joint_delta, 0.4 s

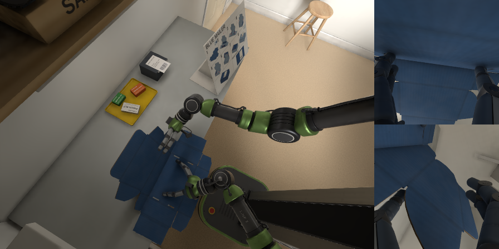R joints -6 17 65 42 -64 -103, 597 35 904, 9 98 -16, -34 18 92, 100, tips 0 -59 145, 12 58 146, -12 58 146. L joints -37 -10 88 -62 -80 -14, 496 111 819, 81 1 -58, -6 100 -6, 126, tips 0 76 145, 12 -75 146, -12 -74 147. Torso joints 696. Base. Camera 470 178 1617, 10 -38 -92, -89 -45 9

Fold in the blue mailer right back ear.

R527496507503483485501t500500500i500500501m500500501 L501504491513517506492t500489504i500509503m500501500 B500500500
